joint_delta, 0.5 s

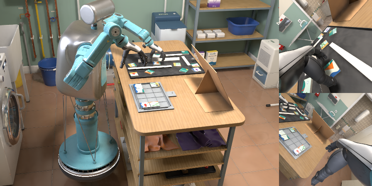R joints -2 91 65 113 110 -99 9, 361 -400 362, 0 0 -100, 92 38 0, 96, tips 15 -12 123, 21 106 124, 4 106 125. L joints 74 78 -78 121 45 -59 61, 493 360 38, 0 0 -100, -99 -11 0, 74, tips 15 -2 125, 24 -92 126, 7 -91 125. Torso joints 241. Base. Camera 456 -1814 1050, -4 86 -52, 100 5 2

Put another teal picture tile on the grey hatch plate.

L488496496497483508512488t501492500i500507500m500508500
